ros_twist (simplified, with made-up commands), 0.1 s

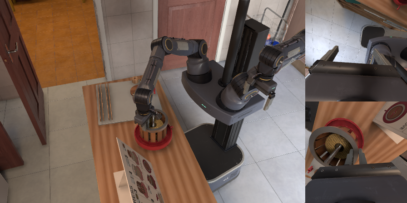R 573 67 164, -4 -2 -100, 90 43 -5, 15. L 180 360 404, 0 0 -100, 0 -100 0, 110. Base. Camera 1014 874 1233, -37 -62 -69, -85 52 0

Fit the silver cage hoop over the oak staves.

right_twist: {linear: {x: 0.010, y: -0.001, z: -0.015}, angular: {x: 0.00, y: 0.00, z: 0.00}}
right_gripper: {position: 0.000}
left_twist: {linear: {x: 0.000, y: 0.000, z: 0.000}, angular: {x: 0.00, y: 0.00, z: 0.00}}
left_gripper: {position: 0.110}
cmd_vel: {linear: {x: 0.000, y: 0.000}, angular: {z: 0.00}}
